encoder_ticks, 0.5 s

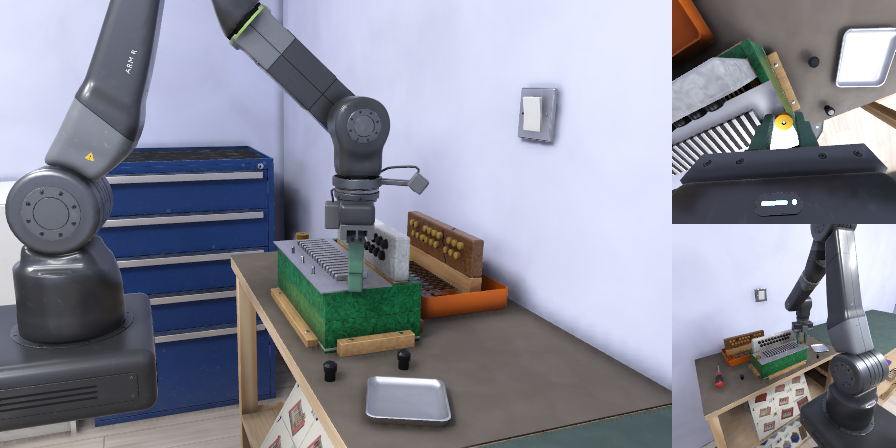R joints 8 30 102 0 48 11, 455 -123 111, 0 0 -100, -33 -94 0, 32. Torso joints 487. Base. Camera 161 -893 387, 32 92 -23, 95 -32 1
2142,2394,3206,2048,2591,2176,32,487,0,0,2048

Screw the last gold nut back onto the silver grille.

2142,2395,3204,2049,2593,1433,32,487,0,0,2048
